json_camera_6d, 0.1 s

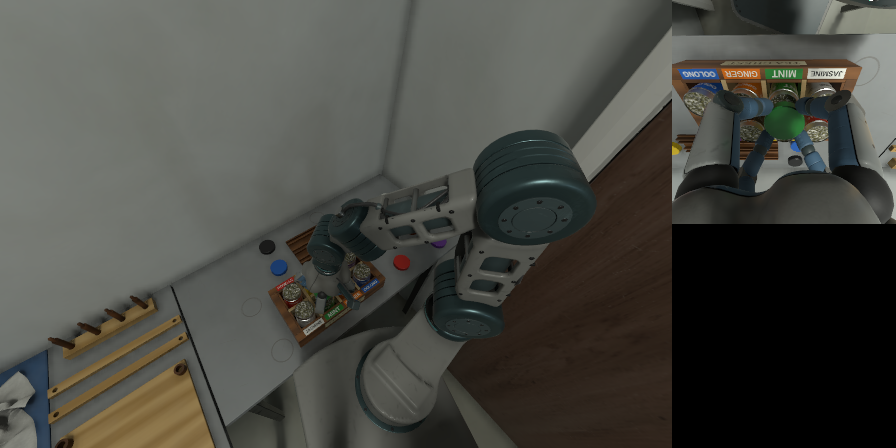R -32 170 683, -9 54 84, -98 -18 1, 47, tips 0 -32 156, 33 0 157, 0 34 157, -33 0 157. Base. Camera 757, 0 -64 -77
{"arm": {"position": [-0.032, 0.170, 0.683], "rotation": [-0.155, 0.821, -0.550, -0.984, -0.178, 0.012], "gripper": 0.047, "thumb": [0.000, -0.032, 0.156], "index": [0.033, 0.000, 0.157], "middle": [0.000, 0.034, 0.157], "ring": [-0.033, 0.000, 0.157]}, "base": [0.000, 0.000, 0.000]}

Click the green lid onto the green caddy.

{"arm": {"position": [-0.027, 0.185, 0.695], "rotation": [-0.147, 0.820, -0.552, -0.984, -0.179, -0.003], "gripper": 0.033, "thumb": [0.000, -0.009, 0.145], "index": [-0.002, 0.000, 0.138], "middle": [0.000, -0.002, 0.137], "ring": [0.003, 0.000, 0.137]}, "base": [0.000, 0.000, 0.000]}
